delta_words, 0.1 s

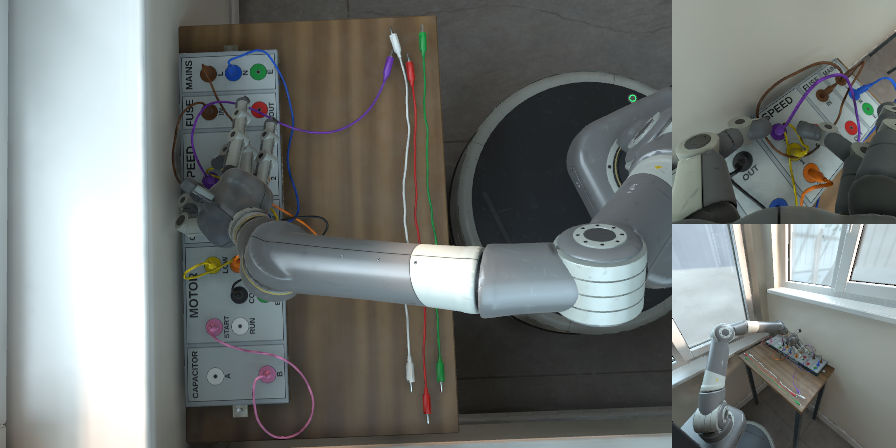R -217 1296 228, -46 71 54, 64 -16 75, 30, tips 0 -27 159, 30 120 161, 0 26 159, -30 121 160. Base. Camera 1373, -1 99 12, 100 1 0

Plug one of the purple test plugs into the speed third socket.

R right 0 tipaway 0 open 1t500499500i500505497m500500501r500503496 B500500500
